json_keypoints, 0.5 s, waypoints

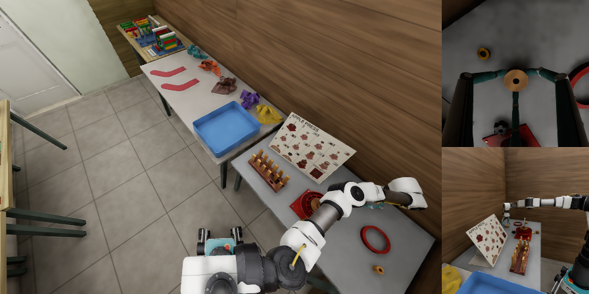R 314 -883 28, 0 0 -100, -92 38 0, 47, tips 0 -28 199, 27 16 199, -27 16 199. Base. Camera 115 -16 1049, 52 -1 -85, -3 -100 -1
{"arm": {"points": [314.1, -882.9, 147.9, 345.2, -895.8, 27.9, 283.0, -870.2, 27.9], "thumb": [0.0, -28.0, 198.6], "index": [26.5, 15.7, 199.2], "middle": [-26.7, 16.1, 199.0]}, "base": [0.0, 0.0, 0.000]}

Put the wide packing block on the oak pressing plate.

{"arm": {"points": [313.9, -882.0, 350.4, 338.2, -892.0, 230.4, 289.6, -872.0, 230.4], "thumb": [0.0, -10.1, 193.7], "index": [1.9, 1.4, 191.3], "middle": [-2.6, 1.1, 190.8]}, "base": [0.0, 0.1, 0.000]}
